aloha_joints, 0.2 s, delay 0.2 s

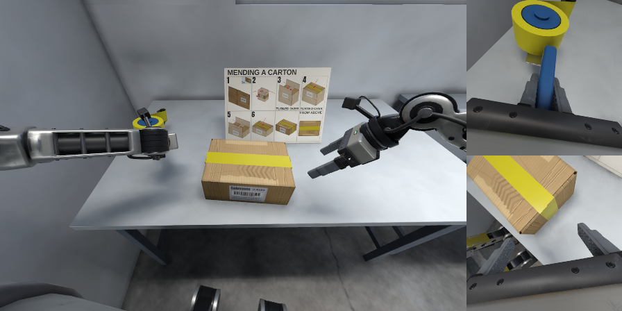R joints 74 58 -76 107 -82 66 -17, 456 -162 162, 13 50 -85, 89 -45 -13, 110. L joints 73 59 -97 113 -156 84 95, 502 349 99, 59 48 -65, 52 -84 -15, 22. Torso joints 386. Base. Head 10 46. Camera 120 15 490, 69 12 -72, 18 -98 0
[1.281, 1.036, -1.694, 1.973, -2.731, 1.462, 1.654, 0.20, 1.297, 1.017, -1.324, 1.863, -1.431, 1.143, -0.297, 1.00, 0.386, 0.000, 0.000, 0.000, 0.178, 0.798]

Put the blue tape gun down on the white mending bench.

[1.345, 0.883, -1.998, 1.853, -2.865, 1.421, 2.118, 0.00, 1.234, 1.113, -1.274, 1.837, -1.334, 1.063, -0.556, 1.00, 0.385, 0.000, 0.000, 0.000, 0.179, 0.798]
